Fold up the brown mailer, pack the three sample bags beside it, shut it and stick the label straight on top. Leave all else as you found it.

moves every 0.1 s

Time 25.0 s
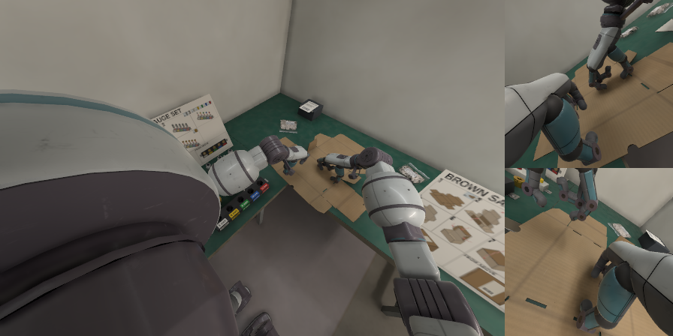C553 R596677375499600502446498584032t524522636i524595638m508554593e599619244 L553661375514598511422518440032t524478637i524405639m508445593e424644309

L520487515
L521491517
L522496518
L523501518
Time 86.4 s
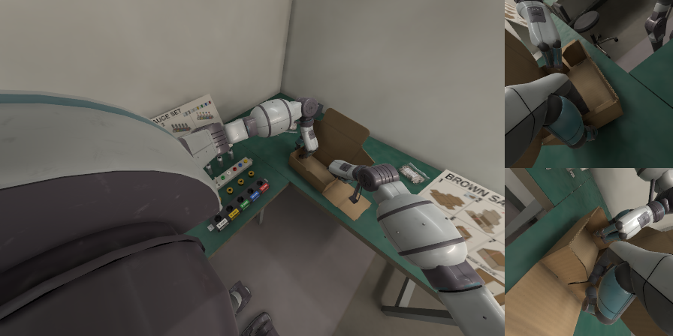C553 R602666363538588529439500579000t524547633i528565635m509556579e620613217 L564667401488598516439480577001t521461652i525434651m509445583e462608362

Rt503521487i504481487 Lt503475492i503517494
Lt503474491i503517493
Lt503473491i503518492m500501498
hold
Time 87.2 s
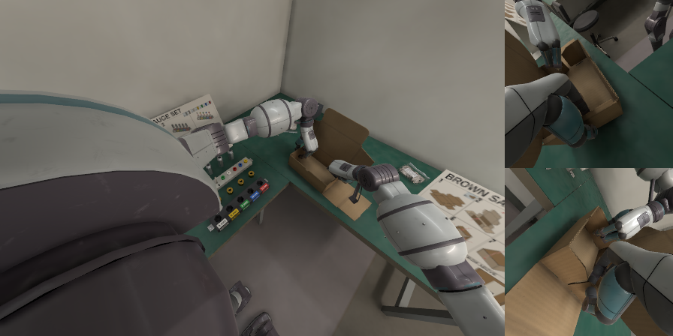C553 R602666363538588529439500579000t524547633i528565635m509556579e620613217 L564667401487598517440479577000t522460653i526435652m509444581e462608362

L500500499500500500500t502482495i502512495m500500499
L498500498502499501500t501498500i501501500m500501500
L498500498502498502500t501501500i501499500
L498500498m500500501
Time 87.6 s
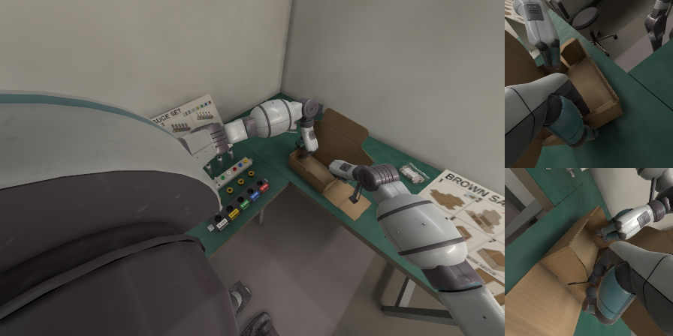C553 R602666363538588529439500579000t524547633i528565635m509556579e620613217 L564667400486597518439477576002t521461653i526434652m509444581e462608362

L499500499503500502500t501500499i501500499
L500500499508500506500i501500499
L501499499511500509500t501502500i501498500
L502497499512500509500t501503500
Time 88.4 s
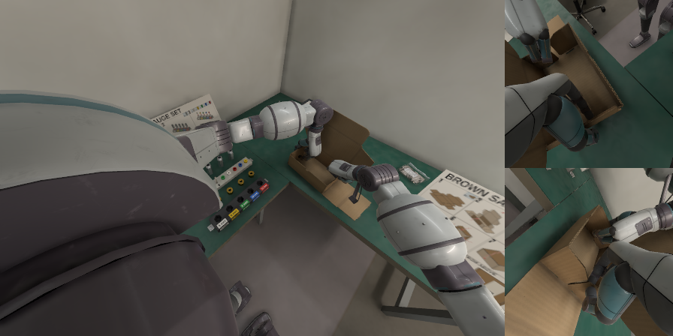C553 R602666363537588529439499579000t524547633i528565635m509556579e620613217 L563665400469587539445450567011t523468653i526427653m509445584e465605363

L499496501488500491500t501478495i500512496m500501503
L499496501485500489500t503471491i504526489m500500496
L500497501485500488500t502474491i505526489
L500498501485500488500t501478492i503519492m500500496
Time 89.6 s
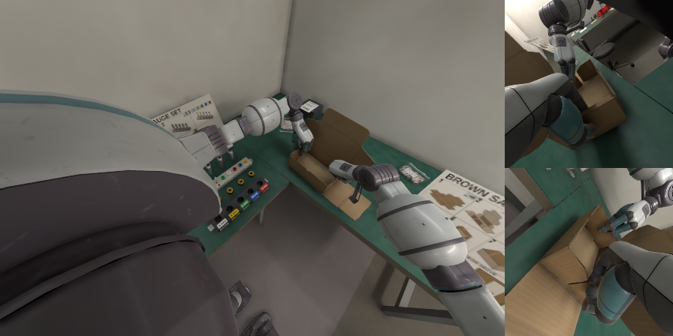C553 R602666363538588529439500579000t524547633i528565635m509556579e620613217 L563662401508599491437512577000t522458652i526435652m509443579e460610360

hold
hold
hold
L499505499495499496500
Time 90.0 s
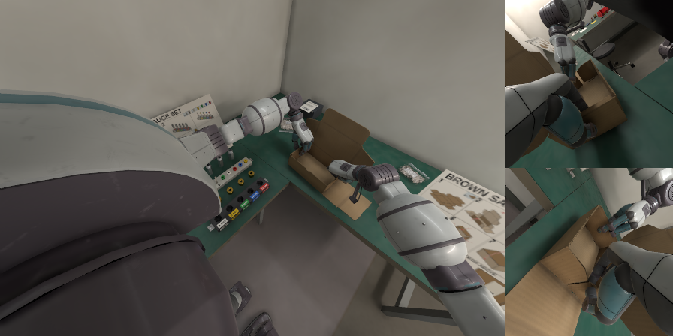C553 R602666363538588529439500579000t524547633i528565635m509556579e620613217 L563662401508599491437513577000t522458652i527435652m509443578e460610360

L499510498490499493500
L499514498489499493500
L501514497491500494500
L502515496
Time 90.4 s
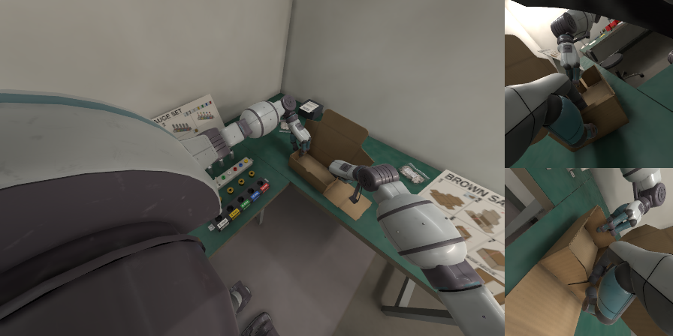C553 R603666364538588529439500579000t524547633i528565635m509556579e620613218 L563664401519596480439528574000t523459652i527435652m509442579e462613359

L502515496497500499500
hold
L502514496497500500500
hold
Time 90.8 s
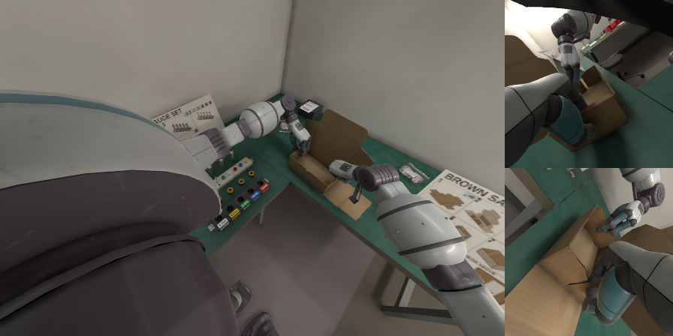C553 R603666364538588529439500579000t523547633i528565635m509556579e620613218 L563664401519596480439528574000t523459652i527435652m509442578e462613359

L502515496499500501500
L502518497503500504500
L502519497505500507500t501481494i501513494m500501500
L501520498506500508500t500499500i500501500m500500501e498499502
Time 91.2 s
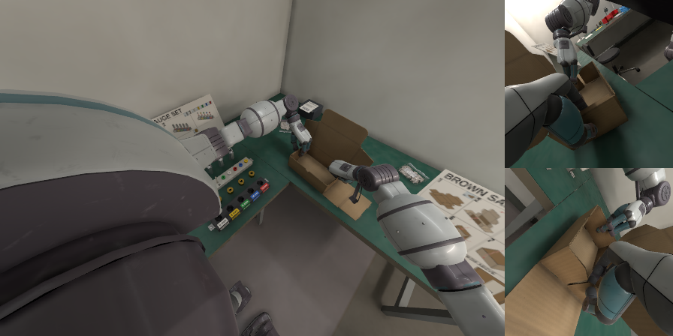C553 R603666364538588529439499579000t523547633i528565635m509556579e620613219 L563664402512598487437518576000t523458652i526435652m509442576e461612360

L500520499507500508500t500501500i500499500e497498502
L499519500509500509500t500502500
L498517501507500508500t500501500i501500500
L498517501503500505500i500500499
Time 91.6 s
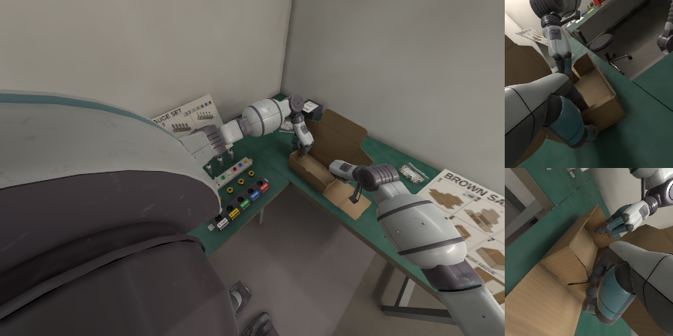C553 R603666364537588530439499579000t523547633i528565635m509556579e620613219 L563665402503600499436503577002t523460652i526432653m509443574e459610361

L498516502t500501500i500499500m500499506
Lm500498507
hold
Lm499498508
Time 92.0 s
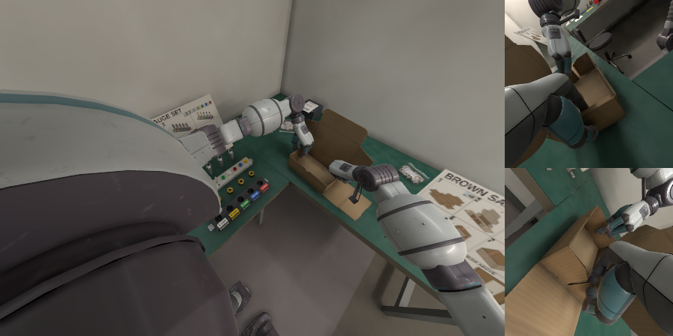C553 R603666364537588530439499579000t523547633i528565635m509556579e620613218 L563665402504600500436503577004t523461652i526430653m509443575e459610361

Lm499498508
L497517501500500504500t500504500i499495500m499499509
L496518501502500505500t499508501i497486501m500500516
L496519502503500506500t499511501i496481501m500500516
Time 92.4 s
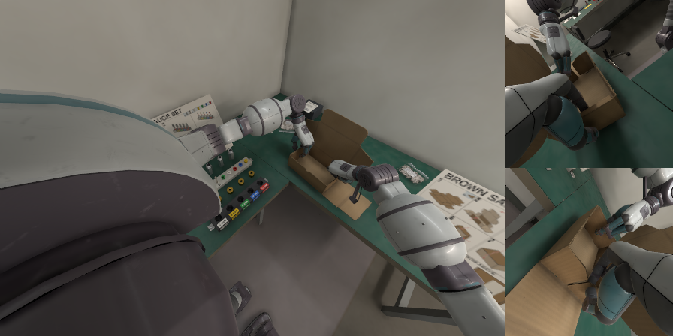C553 R602666364538588529439499579000t523547633i528565635m509556579e620613218 L563664402502600503436499577013t522466653i524422653m509443578e459609362

L496519501t499512501i497483502m500499523
Li498490501m499498520
Lm499497525
Lm499495524
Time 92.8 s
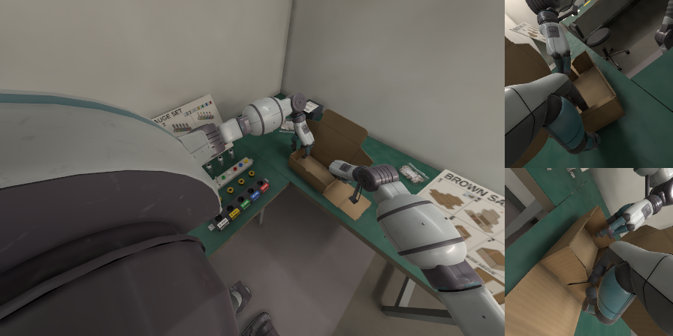C553 R603666364538588530439499579000t523547633i528565635m509556579e620613219 L563664403501600504436498577028t521476653i522409655m509446584e458609362

Lm499494525
Lm499491523
Lm498492523
Lm498491523
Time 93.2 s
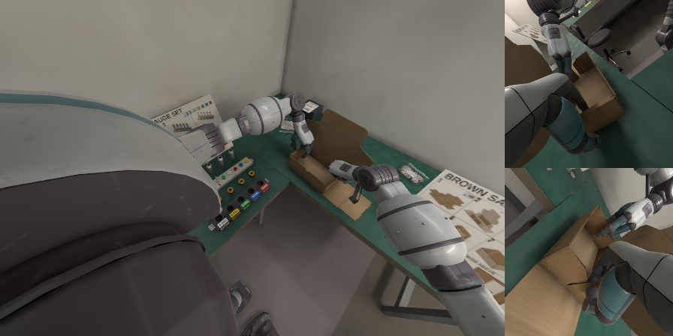C553 R603666364538588529439500579000t523547633i528565635m509556579e620613219 L563663403502600503436499576027t521476653i522408655m509448589e458609362

Lm498490523
L499527498499500505500
Rt502512494i502489494 L499524498m499489523
Rt500501500i500499500 L499518498m498488523
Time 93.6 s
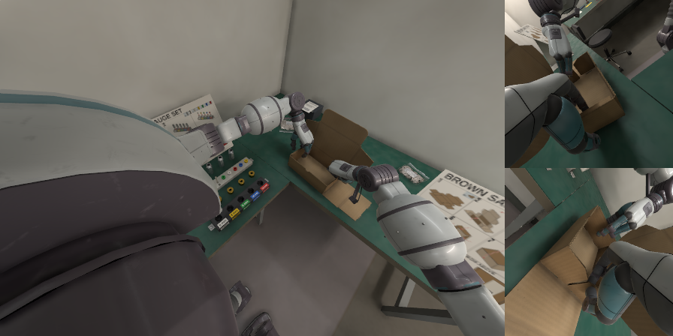C553 R603666364538588529439499579000t523547633i528565636m509556579e620613218 L562662403502600503435499576028t521476653i522408655m509448592e458609362

Rt500499500i500501500 L500514498
hold
Rt500499500i500501500 Lm501489518
Rt501499500i500501500 Li499501500m501490517
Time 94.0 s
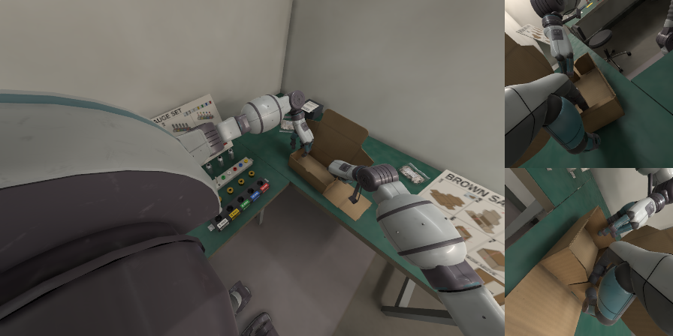C553 R602666364538588529439500579000t523545634i528567636m509556579e620613218 L562661403502600502435499576029t521476653i522407655m508447597e457608362

Rt500495499i499504499 Lm500490515
Rt501491499i499511499m500499506 Lm499490513
R502494501t501489501i499513500m500500507
R501475501t501489501i499513500m500500507 L501518496m500491514
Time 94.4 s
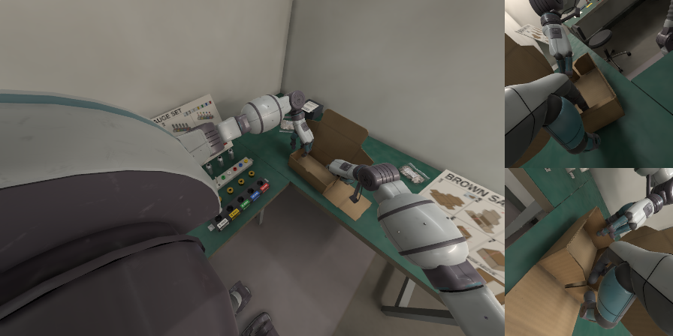C553 R603663364538588529439500579011t524535633i526578635m509555585e621612218 L562661403501600502435499576029t521476653i522408655m507446597e457608362

R504463497500501502500t500490501i498511500m500500507 Li500500499m499492513
R507468488499504507500t500490500i498510500m500499506
R511482478498508511500t499489506i498510502m500499505 Li499500500m501492512
R514493473498510513500t499493505i499508503m500500503 Li500499500m501493511
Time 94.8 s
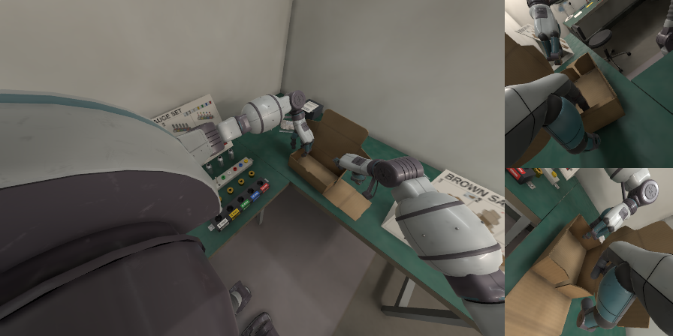C553 R605651358532591527444496583027t524525635i525590636m509554591e625609213 L562661403501600502435499576029t521476653i524408654m505445597e458608362

R516500472498510514500t499496503 Lm501493511
R517503471498510514500t500500498 Li501500500m501493510
R517508470498510514500 Li501500500m501494509
R519514470499510514500
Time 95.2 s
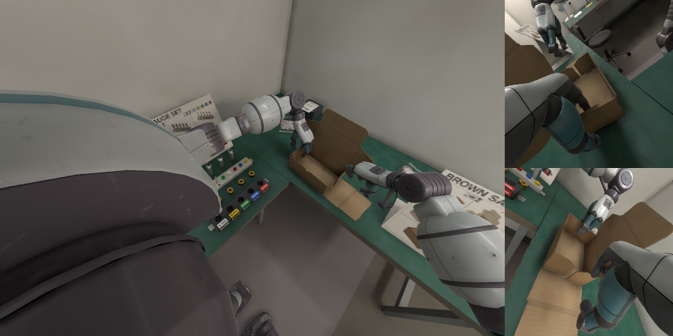C553 R611652344515597520460487591032t524522636i524594638m509555593e627611200 L562661403501600502435499576030t521476653i526408655m505444595e458608362

R522523471499509514500 Lm501495509
R524532473499507512500
R525539476498506510500
R524542477498505510500 Lm502496510
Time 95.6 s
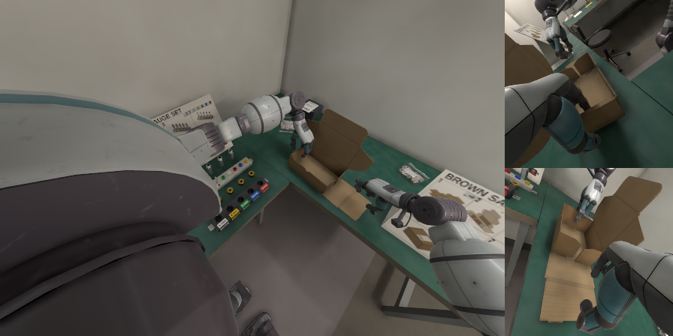C553 R620665332500598517473483595032t524522636i524595638m509555593e625614187 L562661403501600502435499576030t521476653i526408655m505444594e458608362

R519534483499504508500 Lm502497510
R511519491 Lm502497509
Li498500500m501497509
Lm502498509
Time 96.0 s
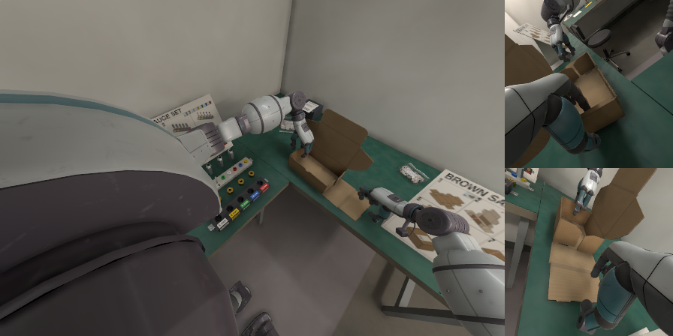C553 R624671329496598517476482595032t524522636i524595638m509555593e624615183 L562662403501600503435498576030t521476653i525408655m508445593e458608362

Li497500500m502498509
hold
R501503501 Lm501499509
hold
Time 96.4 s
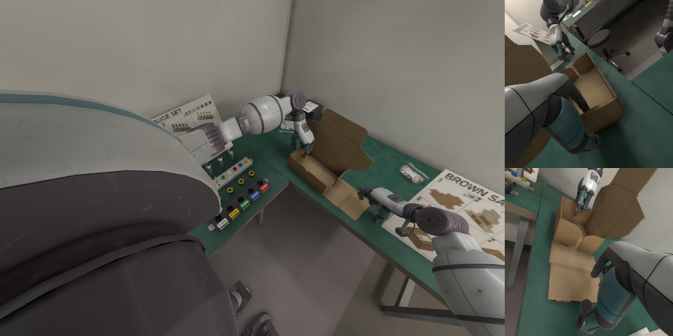C553 R624671329496598517476482595032t524522636i524595638m509555593e624615183 L562662402500600503436498576029t521476653i523408655m512445593e458608362

R501503502 Li499500500m500499509
R501503502 Lm499499508
Li499500500
hold
R500504501 Lm498498508
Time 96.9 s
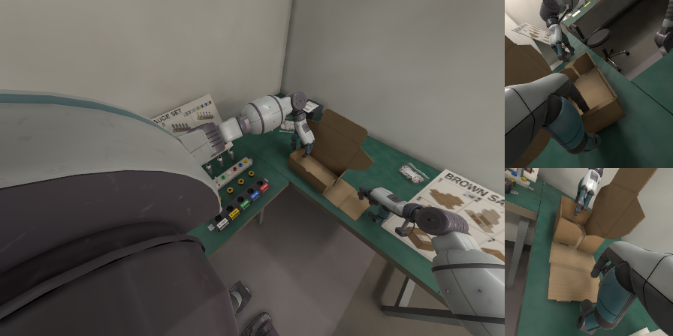C553 R624671329496598517476482595032t524522636i524595638m509555593e624616184 L562662402500600503436498577029t521476653i522408655m513446593e458608362

R500513501e499501500
R499522501e497504501
R500519501 Lm498498508
R499509502
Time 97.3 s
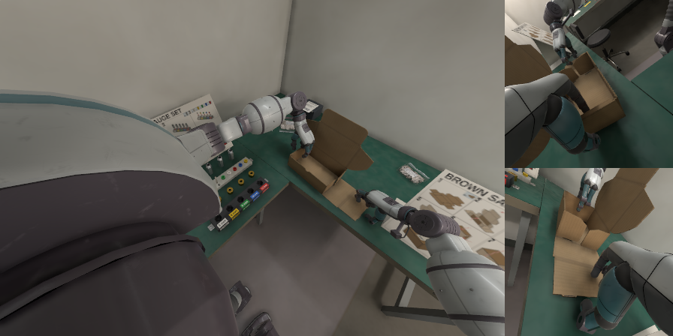C553 R623677329496598517476483595032t523522636i524595638m509555593e623617184 L562662402500600503436498576029t521476653i522408655m512446592e458608362

R498504505 Lm497498508
R496504508t500499501
R494504510
R493504510
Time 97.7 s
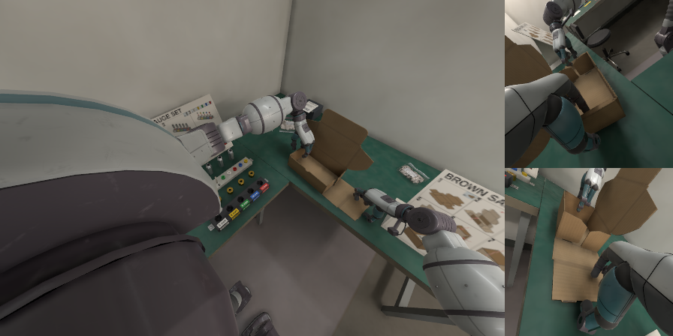C553 R622677331496599517476483596033t523521636i524595638m509555593e623617186 L562662402500600503436498576029t521476653i522408655m510447592e458608362

Rt501500501 Lm498498508
R498504504
R498497504t502501501
R497488505t502501500i500499498 Lm499497508
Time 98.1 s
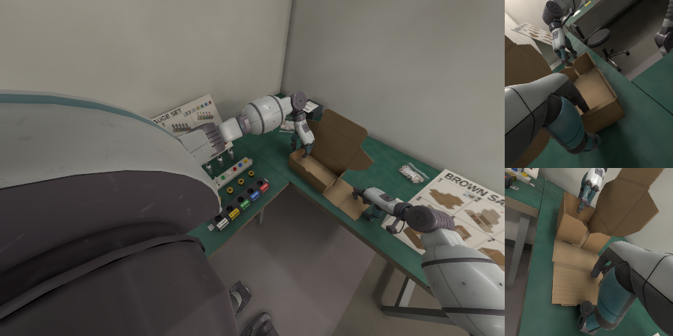C553 R621676332496599516476483596033t522521637i524595638m509555593e622617187 L562662402500600503436498576029t521476653i522408655m508447592e458608362

R497482506t502503499i500499500
R496480507t502506498i500496500m500500498
R493481509501499499500m500500497
R489481511501496497500
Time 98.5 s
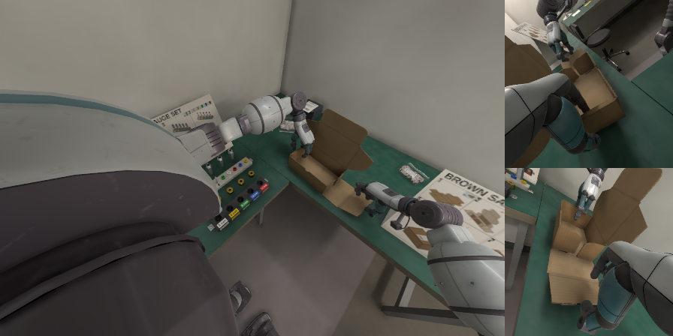C553 R620668333497598517475483595031t522521637i524591638m509555591e624615187 L562662402500600503436498576029t521476653i522408655m508446592e458608362

R486483514501494496500m500500498 Lm500497509
R484485517501494496500t502505499i500499500m500500498
R483489518502494496500t502506499i500498499m500500498
R482494520502494496500m500500498 Lm500497509
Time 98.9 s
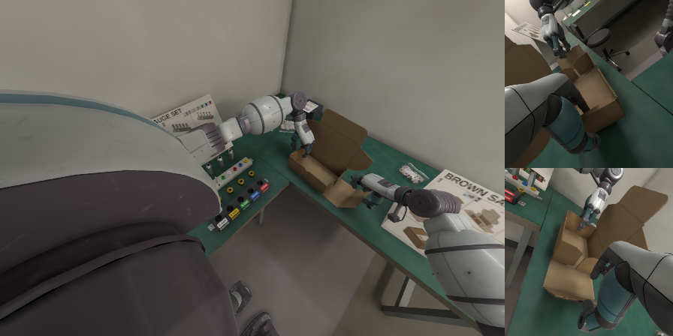C553 R615660338502598519465483592029t522523635i524590638m509555588e625613192 L562662403500600503436498576029t521476653i522408655m508446592e458608362

R482500521502494496500m500500498
R482504520502493496500t502502501i500501500
R487509514500492493500t502505497i501497497m500499500 Lm500497509
R493510507497491490500t501505497
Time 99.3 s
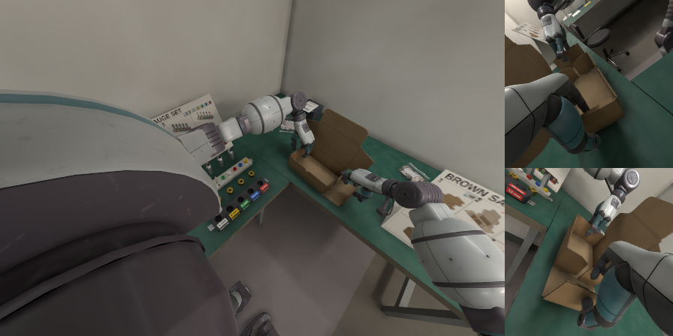C553 R608661344508597521455484588025t523526635i525589636m509555587e624614199 L562662402500600503436498576029t521476653i522408655m508446592e458608362

R496513504494491489500t501507497i501495497m500500501 Lm500498509
R496512504492491488500t501505499
R496511504491492487500t501505499i501497499
R496509504491492487500t500505499i500497499m500500499
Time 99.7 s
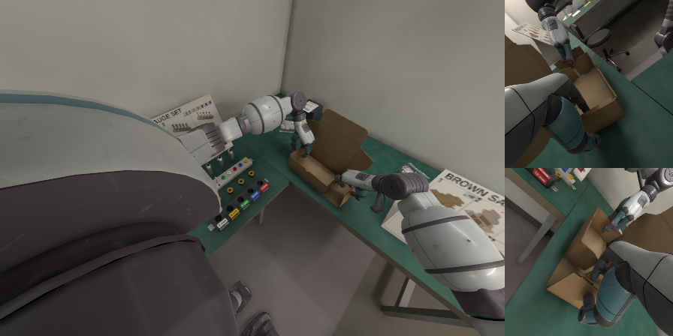C553 R607665345525596513441505581015t524533632i526583633m509554588e625610206 L562662402500600503436498576029t521476653i522408655m509446592e458608362

R497507504490494490500t500505499i500496499
R498505504490498492500t500505499i500496499
R498502503490500492500t501505499i501495500m500500499
R496500503490500493500t501506499i501495500
